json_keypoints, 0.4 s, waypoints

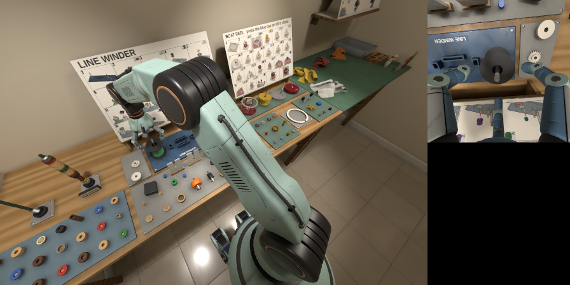R 553 192 127, -1 0 -100, 57 82 0, 92, tips 0 -55 146, 46 26 146, -47 26 147. Base. Camera 36 170 669, 51 -32 -80, -53 -85 0
{"arm": {"points": [553.9, 191.1, 247.3, 521.5, 145.5, 127.3, 585.1, 237.5, 127.3], "thumb": [0.0, -54.6, 146.4], "index": [46.4, 26.5, 146.4], "middle": [-46.8, 26.5, 146.7]}, "base": [0.0, 0.0, 0.000]}

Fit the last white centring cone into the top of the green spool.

{"arm": {"points": [554.2, 191.2, 264.3, 521.3, 145.3, 144.4, 585.3, 237.7, 144.2], "thumb": [0.0, -54.5, 146.4], "index": [46.6, 26.8, 146.4], "middle": [-47.1, 26.8, 146.7]}}
